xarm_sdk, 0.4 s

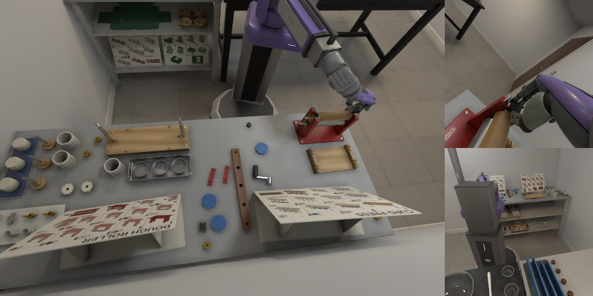R 498 378 1031, 9 29 -95, -30 92 26, 18, tips 15 33 122, 24 65 123, 6 65 123, -8 29 64, -17 31 57. Base. Camera 1108 -139 1705, -44 0 -90, -15 99 7
arm.set_servo_cartesian([497.8, 378.3, 1031.4, 164.9, 9.7, -164.6])
arm.set_gripper_position(160)
arm.move_thumb(15.3, 32.6, 121.8)
arm.move_index(23.6, 65.4, 123.0)
arm.move_middle(6.2, 64.8, 122.7)
arm.move_ring(-7.6, 28.9, 64.4)
arm.move_little(-16.9, 30.9, 56.9)
base.move(0.0, 0.0, 0.0)

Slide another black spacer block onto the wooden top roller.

arm.set_servo_cartesian([498.5, 378.5, 1029.6, 165.0, 2.8, -162.8])
arm.set_gripper_position(23)
arm.move_thumb(18.0, 54.7, 112.7)
arm.move_index(22.0, 53.0, 119.9)
arm.move_middle(5.6, 52.3, 117.8)
arm.move_ring(-7.8, 29.2, 63.1)
arm.move_little(-16.3, 30.2, 58.2)
base.move(-0.1, 0.2, 0.0)
